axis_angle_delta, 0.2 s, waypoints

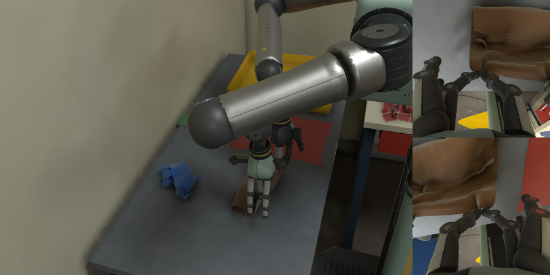R 290 17 90, -12 1 -99, -17 -99 1, 0, tips 0 -9 143, 23 79 144, 0 7 145, -23 78 145. L 312 170 90, -12 -1 -99, -6 -100 1, 0, tips 0 8 144, 23 -79 145, 0 -9 146, -23 -82 143. Base. Camera 96 1051 998, 32 -72 -61, -93 -35 -7

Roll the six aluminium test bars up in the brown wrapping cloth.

right position: 2.4 -0.3 0.8; rotation: 0.06 1.00 0.02 2.6; thumb: 0.0 1.7 -0.9; index: 0.0 -0.1 0.1; middle: 0.0 -2.6 -1.6; ring: 0.0 0.0 0.0
left position: 2.4 -0.3 0.8; rotation: 0.01 1.00 -0.02 2.5; thumb: 0.0 -1.9 -1.0; index: 0.0 0.1 0.0; middle: 0.0 2.9 -1.7; ring: 0.0 0.3 0.1
base: 0.0 0.0 0.0
